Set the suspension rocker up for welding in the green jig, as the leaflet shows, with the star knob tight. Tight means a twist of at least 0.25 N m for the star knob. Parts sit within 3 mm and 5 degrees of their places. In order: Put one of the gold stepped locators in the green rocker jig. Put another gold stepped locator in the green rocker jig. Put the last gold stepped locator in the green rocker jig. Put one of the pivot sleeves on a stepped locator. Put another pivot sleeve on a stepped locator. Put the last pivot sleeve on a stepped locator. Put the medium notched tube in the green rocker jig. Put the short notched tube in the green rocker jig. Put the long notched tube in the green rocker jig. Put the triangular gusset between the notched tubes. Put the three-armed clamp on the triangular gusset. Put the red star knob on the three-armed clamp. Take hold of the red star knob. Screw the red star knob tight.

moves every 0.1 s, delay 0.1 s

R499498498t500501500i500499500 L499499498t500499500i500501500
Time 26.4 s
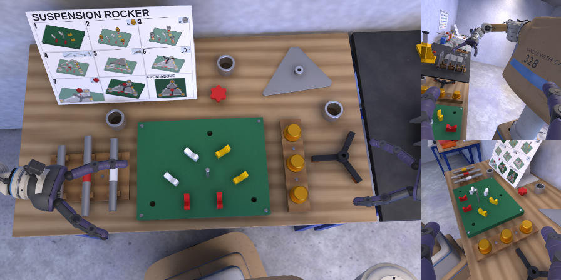C574 R587716294418550528539514591126t500426646i500574647e639658218 L454689277599507485488467406126t500575646i500426647e378665227

R498501500500501500500t500512500i500488500 Lt500488500i500512500
R496505504500504499500 Li500512500
R492511509501508498500t500510499i500490499 Lt500489500i500511500
R487518515501511498500t500507499i500490499 Lt500493500i500511500
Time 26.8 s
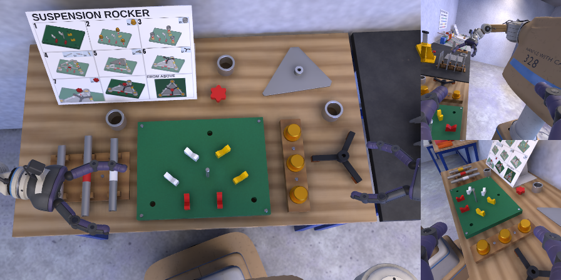C574 R585719297420551533544513589107t500438646i500561647e639660218 L454689277599507485488467406107t500562646i500438647e378665227

R484524519501515497500t500506500i500489500 Lt500494500i500511500
R482527522501517496500t500506500i500488500 Lt500495500i500511500
R481527522501517496500t500506500i500488500 Lt500494500i500510500
R481527522501518496500t500507500i500488500 Lt500493500i500504500
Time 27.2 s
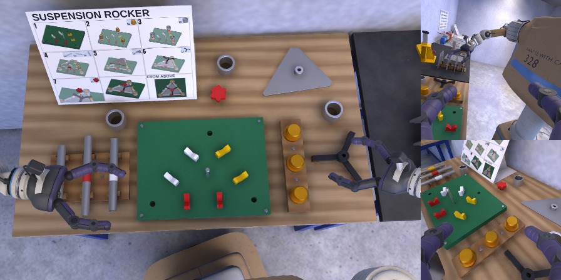C574 R578731307432554550564510576086t500446646i500548647e640667222 L454689277599507485488467406087t500555646i500451647e378665227

R481527523501518496500t500508500i500489500 Lt500492500i500504500
R481528524501518496500t500508500i500495500e500521535 Lt500495500i500500499
R483528522501517496500t500508500i500496500e498513546 Lt500498500i500511499
R486526519502515496500t500508500e491494573 Lt500499500i500502500
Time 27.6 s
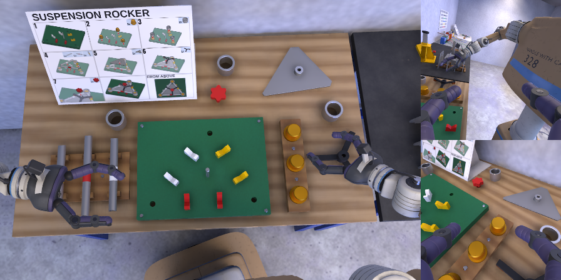C574 R571744318449556565581506558067t500455646i500539647e640675238 L454689277599507485488467406076t500548646i500455646e378665227

R487526517501514496500t500499500i500495499 Lt500498499
R485533516501514497500t500502500i500499500
R484535517501514498500t500506499i500492499e458526573 Lt500498500
R486530512501512498500t500515498i500483497e465533545
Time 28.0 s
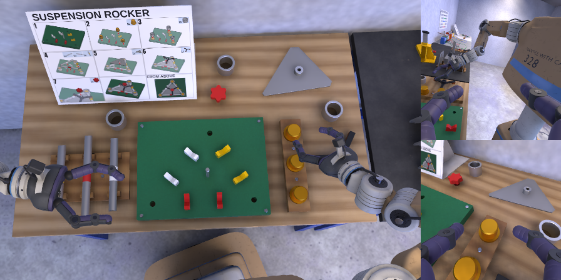C574 R566758327466557574591501541059t500460646i500535646e628676273 L454690278599507485488467406073t500546646i500456647e378664227

R490518506501508499500t500502500i500502500e479525520
R495508502501504499500e490513508
Ri500511502e495506504
hold
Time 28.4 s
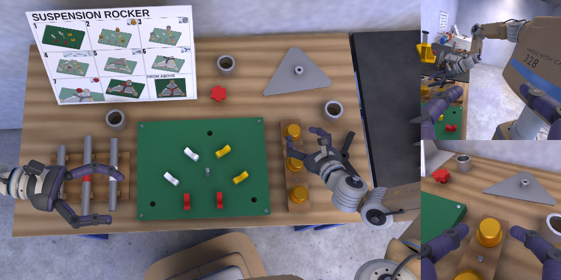C574 R563763329472557577594500534055t500463646i500534646e623683277 L454689277599507485488467406072t500545646i500456647e378664227

hold
hold
hold
R500498497 L500498497
R500497497
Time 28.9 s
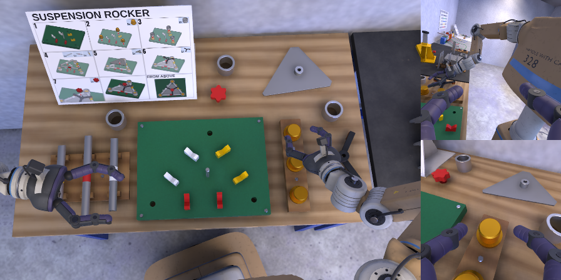C574 R563763330472557577594500534058t500462646i500537647e623684278 L454689277599507484488467406072t500545646i500456647e378664227

L500498497
hold
hold
R499501500t500503500i500496500
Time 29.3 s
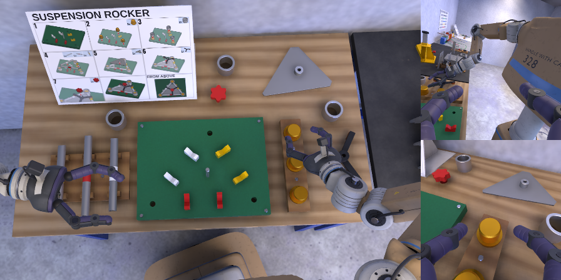C574 R563763329472557577594500534058t500462646i500537647e623683277 L454689277599507485488467406072t500545646i500456647e378664226

R498505502t500505500i500495500
R497511504e494509503
R496516507t500505500i500493499e493512503
R496518508t500501500i500499500e492514503
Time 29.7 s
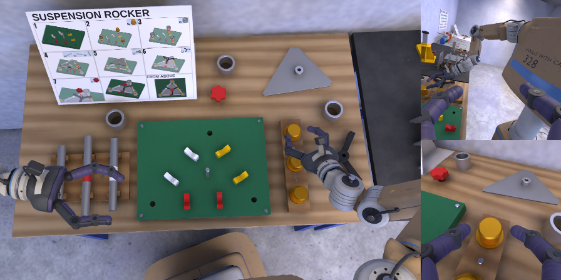C574 R562768332472557577594500534048t500467646i500532647e621687279 L454689277599507485488467406072t500545646i500456647e378664226

R496517508e492513503
R497512505e494510501
R498507502e496506501
R499502500e498503500
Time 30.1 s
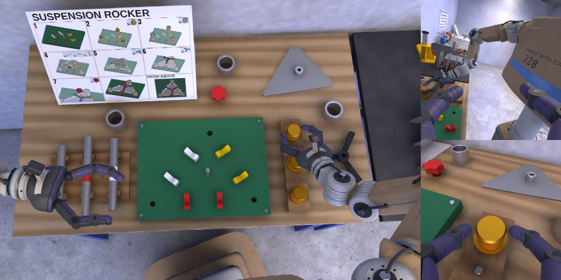C574 R561774335472557577594500534048t500467646i500532647e618692279 L454689277599507485488467406072t500545646i500456647e378664226

hold
hold
Rt500505500i500495500
hold
Rt500505500i500495500
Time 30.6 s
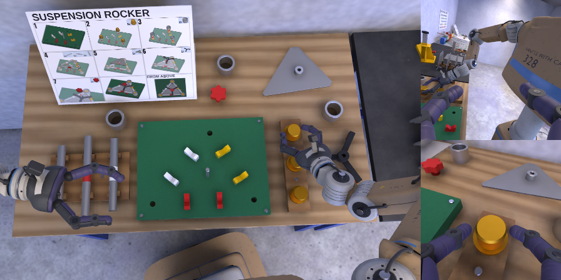C574 R561774335472557577594500534044t500470646i500530647e618692279 L454689277599507485488467406072t500545646i500456647e378664226

Rt500505500i500495500
Rt500505500i500495500
Rt500501500i500498500
Rt500506498i500488497
Rt500513495i500478492
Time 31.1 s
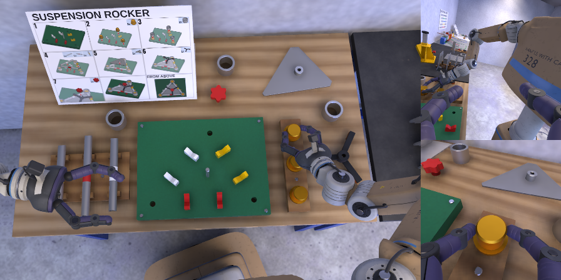C574 R561774335472557577594500534037t500474646i500527647e618692279 L454689277599507484488467406072t500545646i500456647e378664226

Rt500519493i500472488
Ri500473489
Rt500519494i500472489
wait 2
R500492499
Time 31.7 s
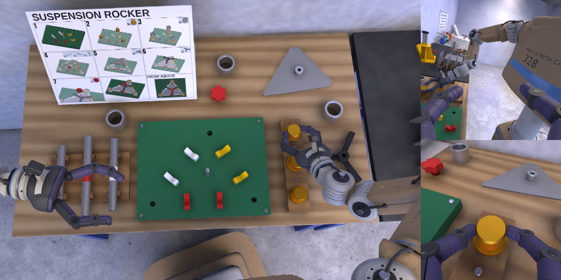C574 R561774335472557577594500534033t500475646i500524646e618692279 L454689277599507485488467406072t500545646i500456647e378664226

R500483499e509493494
R499473499
R497468498
R491473499500499500500
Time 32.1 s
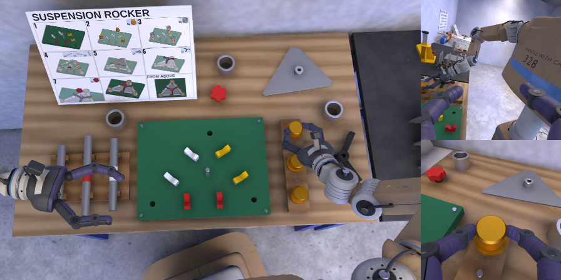C574 R560764335472557577594500534033t500475646i500524646e623687276 L454689277599507484488467406072t500545646i500456647e378664226

R482484499500498500500
R469492499500497500500
R459496499500496500500
R452498499500495500500
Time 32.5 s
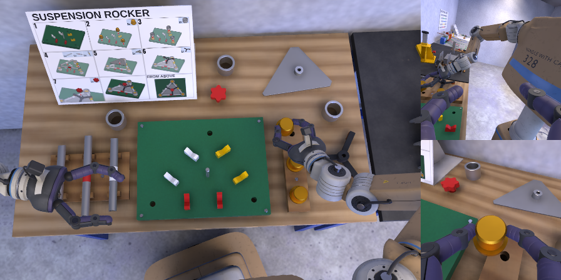C574 R548761335469558576592500538033t500475646i500524646e619688280 L454689277599507484488467406072t500545646i500456647e378664226

R449498499500495500500e469513523
R449498499500495500500
R448498499500494500500e469517514
R448501498500494501500e470525506
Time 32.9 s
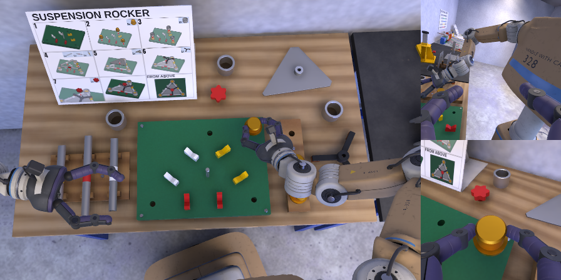C574 R525761336463558573589500545033t500475646i500524646e606695288 L454689277599507485488467406072t500545646i500456647e378664226

R450504498500495501500e469530501
R455508498500495500500e470529498
R463511498500496500500e473526495
R475509498500497500500e480519495
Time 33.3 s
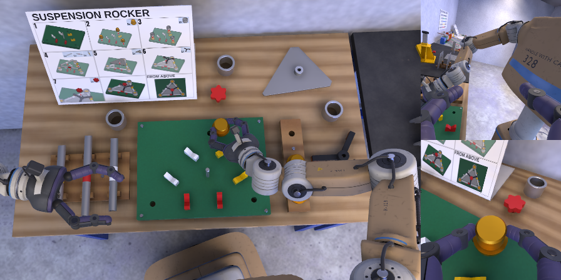C574 R507764336459558570586500551033t500475646i500524646e596705288 L454689277599507485488467406072t500545646i500456647e378664226

R485505499e487512496
R494501499
hold
hold
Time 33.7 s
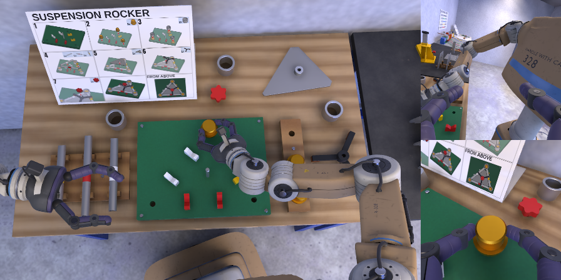C574 R501766336457558570585500552033t500475646i500524646e589711286 L454689277599507485488467406072t500545646i500456647e377664226

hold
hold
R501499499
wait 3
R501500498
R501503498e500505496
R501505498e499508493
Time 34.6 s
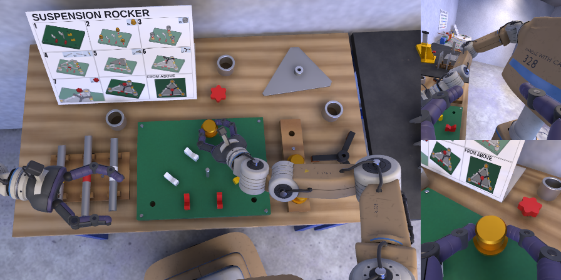C574 R501767336457558570585500552033t500475646i500524646e590711286 L454689277599507485488467406072t500545646i500456647e377664226

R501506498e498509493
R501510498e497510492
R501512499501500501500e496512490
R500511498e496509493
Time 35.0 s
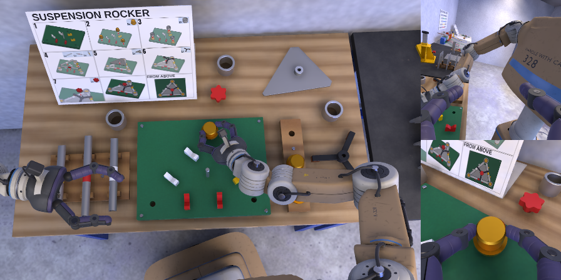C574 R501770336457557570585500552006t500488642i500510642e589716282 L454689277599507485488467406072t500545646i500456647e378664226

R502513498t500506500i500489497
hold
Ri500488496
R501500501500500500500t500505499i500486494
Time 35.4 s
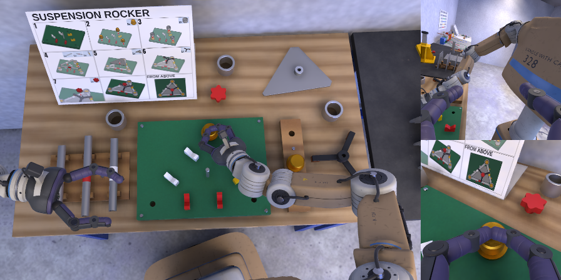C574 R501770336456555571585501552000t500494640i500505641e589716281 L454689276599507484487467406072t500545646i500456647e378664227

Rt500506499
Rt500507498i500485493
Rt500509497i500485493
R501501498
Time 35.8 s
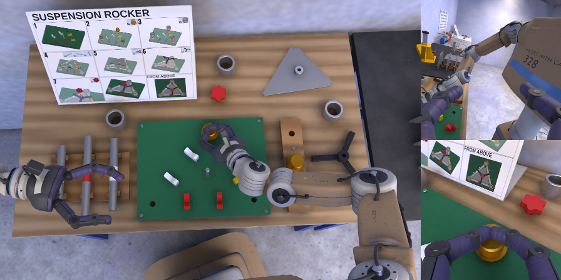C574 R501770337455555571585502552000t500493642i500505642e589716281 L454689277599507484488467406072t500545646i500456647e378664226

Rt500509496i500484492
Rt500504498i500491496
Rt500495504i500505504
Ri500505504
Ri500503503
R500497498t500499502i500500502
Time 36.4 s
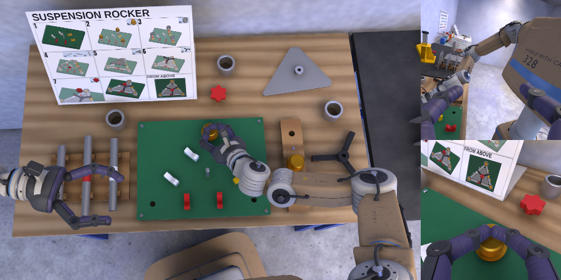C574 R501770337455555571585502552000t500492644i500507645e589716281 L454689277599507485488467406072t500545646i500456647e378664226

R500490498t500493502i500508502
R502481498t500479501i500522501
R506476495500499500500t500476500i500530500
R517481488500496499500t500478500i500523500e523485502
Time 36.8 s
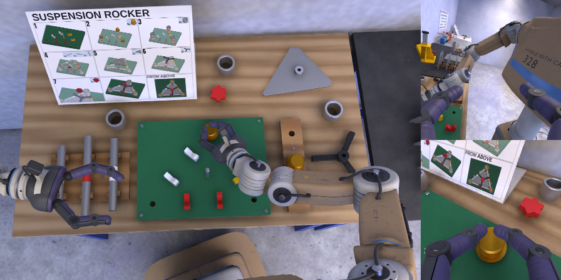C574 R501765336456555570585501553025t500478646i500520647e592714282 L454689277599507485488467406072t500545646i500456647e377664226

R528490481499493499500
R536496476499490499500t500495500
R541499471499488498500
R544499469499488498500
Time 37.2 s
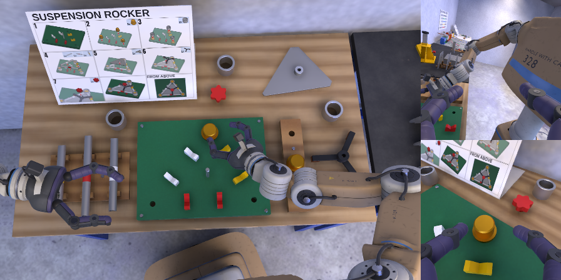C574 R514761327449557564578500562059t500462646i500537647e610705278 L454689277599507485488467406072t500545646i500456647e377664226

R545499468499488498500
R544499469498488499500
R544499469498488499500
R545500468499488498500
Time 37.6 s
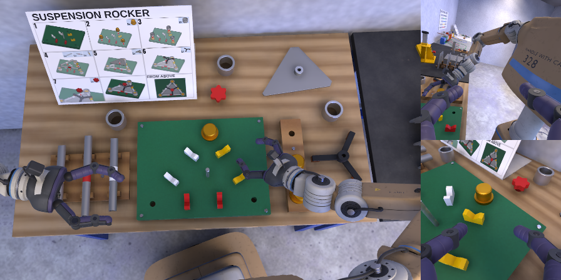C574 R530761316441559555568500573059t500462646i500537647e623694271 L454689277599507485488467406072t500545646i500456647e378664226

R545500468499487498500
R545500468499487498500
R544501469499488498500
R542503471499489499500
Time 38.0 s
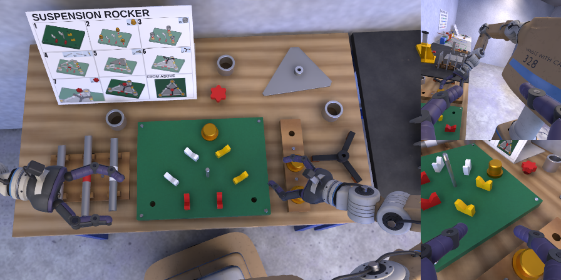C574 R552761300434562541552499586059t500462646i500537647e635673261 L454689277599507484488467406072t500545646i500456647e378664226

R539505472498489499500
R531504477499491499500
R520501485499494499500
R509499493
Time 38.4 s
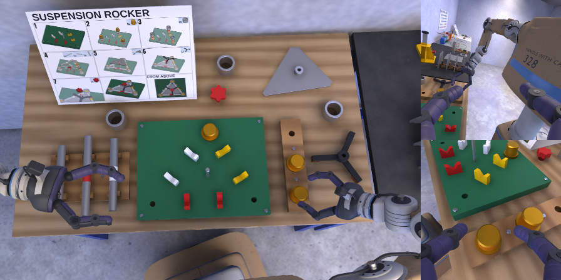C574 R567763289430564530539500592059t500462646i500537647e636665258 L454689277599507484488467406072t500545646i500456647e378664227

R502499497
R500499498
hold
hold
hold
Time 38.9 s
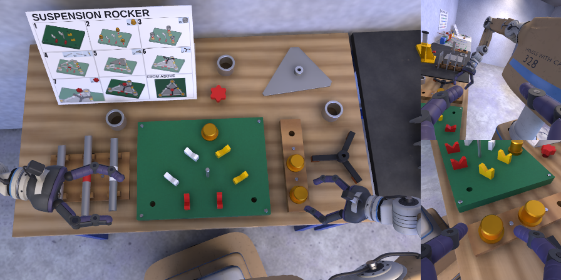C574 R569763288429565529538500593059t500462646i500537647e636665258 L454689277599507484488467406072t500545646i500456647e378664227

R499498499
R498498499
hold
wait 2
R498502499t500505500i500495500
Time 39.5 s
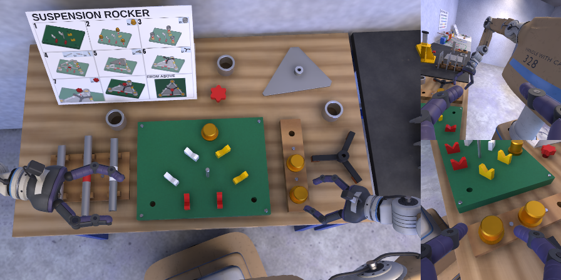C574 R568763288429565529538500593059t500462646i500537647e636665258 L454689277599507485488467406072t500545646i500456647e378664227

R496505500
R494510502t500502499i500496499
R492515503t500508498i500488497
R491517503501500500500t500503499i500495499
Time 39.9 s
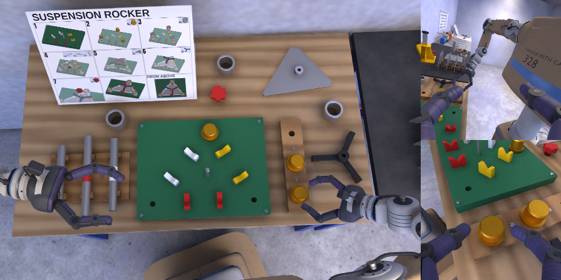C574 R566767289429565529538500593050t500466646i500533646e636668259 L454689277599507485488467406072t500545646i500456647e378664227

R491517503t500508499i500490498
R493513502t500497501i500505501
R496507500
R497502499i500508502
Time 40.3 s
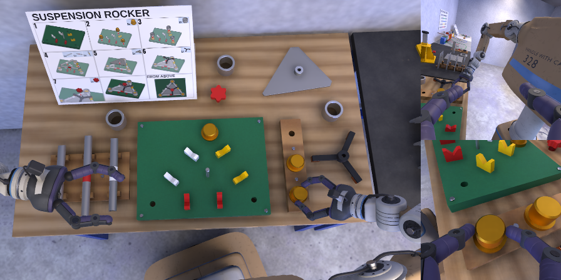C574 R563774291429564529538500593043t500469646i500529646e634677261 L454689277599507485488467406072t500545646i500456647e378664227

R499500499i500503501
hold
Rt500504500i500495500
hold
Rt500504500i500495500
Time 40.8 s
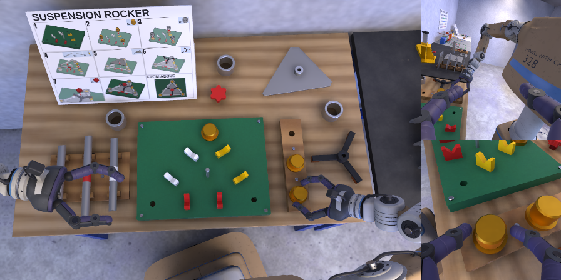C574 R563774291429564529538500593044t500470646i500530647e634678261 L454689277599507485488467406072t500545646i500456647e378664226

Rt500504500i500495500
Rt500504500i500495500
Rt500499500i500495500
Rt500504499i500494498
Rt500511497i500484495
Rt500519494i500475490
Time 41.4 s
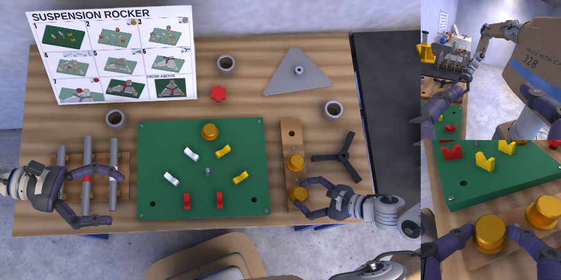C574 R563774291429564529538500593037t500472646i500525647e634677261 L454689277599507485488467406072t500545646i500456647e378664227

Rt500519494i500474490
Rt500519493i500473489
hold
hold
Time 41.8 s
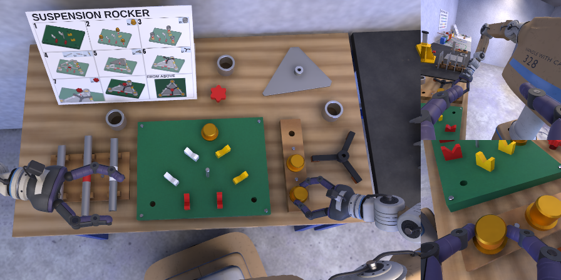C574 R563775291429564529538500593033t500475645i500524646e634678261 L454689277599507484488467406072t500545646i500456647e378664227

R499492499t500518494
R499485499
R498479498
R496477498
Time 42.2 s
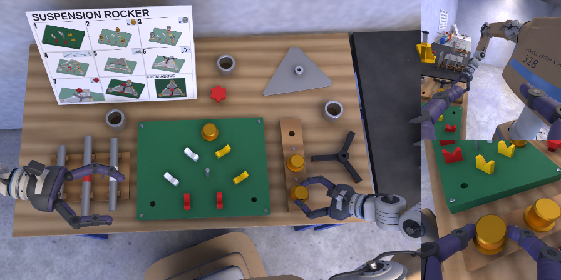C574 R563771291429565529538500593033t500475645i500524646e635673260 L454689277599507484488467406072t500545646i500456647e378664226

R489482498
R481489497
R470494495
R461497494
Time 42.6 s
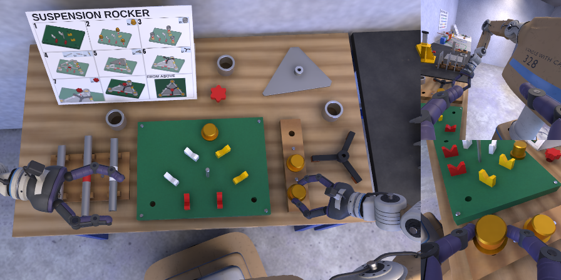C574 R558765290429564529538500593033t500475645i500524646e635671260 L454689277599507485488467406072t500545646i500456647e378664226

R456498494
R456499493
R464500494e487525513
R472501495e488521511
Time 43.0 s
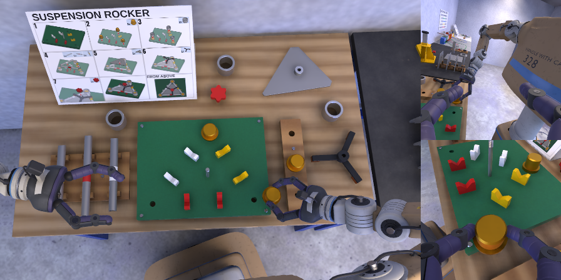C574 R539765288429564529538500593033t500475645i500524646e631684265 L454689277599507484488467406072t500545646i500456647e378664227

R482502497e491515507
R492503497
R497501498
hold
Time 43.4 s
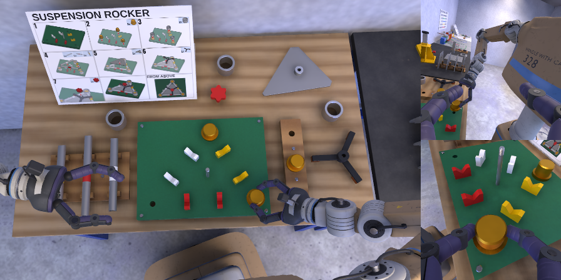C574 R532767287429564529538500593033t500475645i500524646e628689267 L454689277599507485488467406072t500545646i500456647e378664226

hold
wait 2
R500501500
R500503500
R501505500
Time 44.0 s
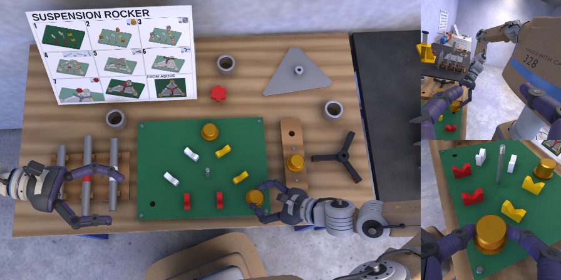C574 R532767288429564529538500593033t500475645i500524646e628689267 L454689277599507485488467406072t500545646i500456647e378664226

R501507499
R500510499
R500512499
R500510499500500499500
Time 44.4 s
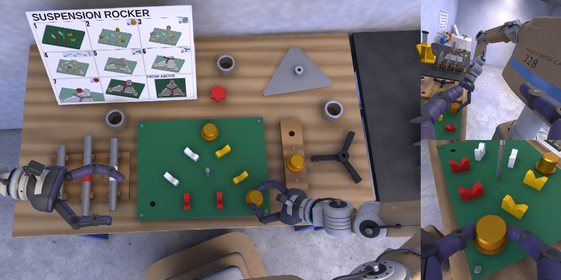C574 R532772288429564529538500593033t500475645i500524646e627692267 L454689277599507485488467406072t500545646i500456647e378664226

R500506498
R500503499
hold
R500499499
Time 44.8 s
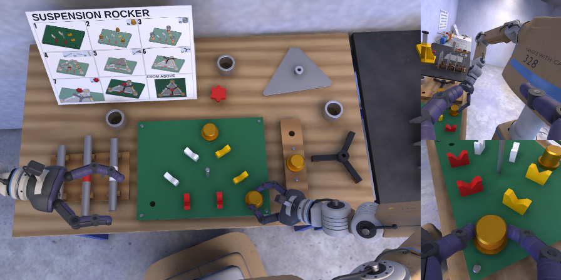C574 R532775288430565529538500593033t500475645i500524646e626694267 L454689277599507485488467406072t500545646i500456647e378664227

hold
Rt500514496i500479493
Rt500505499i500492498
Rt500499500i500501500
Rt500497500i500503500
Rt500496500i500504500
hold
Ri500503500
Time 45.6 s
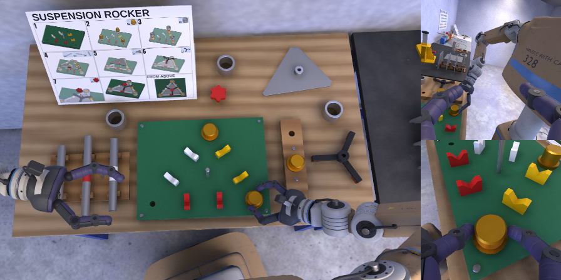C574 R532775288430565529538500593042t500470646i500529647e626694267 L454689277599507484488467406072t500545646i500456647e378664227

Rt500499500
Rt500497500i500504500
R500493499
R500485499
R500477499
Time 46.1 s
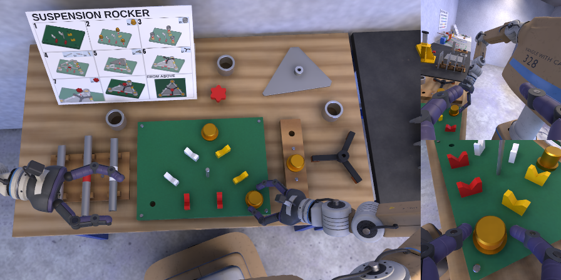C574 R532773288430565529538500593048t500467646i500532646e626693267 L454689277599507485488467406072t500545646i500456647e378664227

R502472500501501500500t500495500i500505500
R508479503501504501500
R514488507501508502500
R522494511501513502500
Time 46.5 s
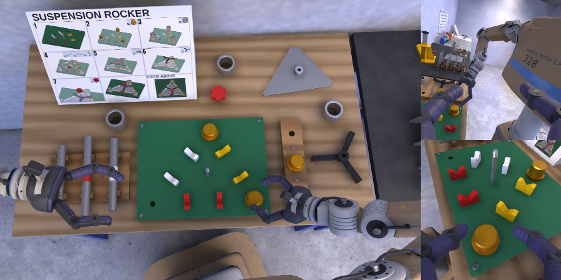C574 R536763290431564534544499590057t500463646i500537646e630686265 L454689277599507484488467406072t500545646i500456647e378664227

R528497515501516502500
R531499516502517502500
R531500517502518502500
R530500517502518502500
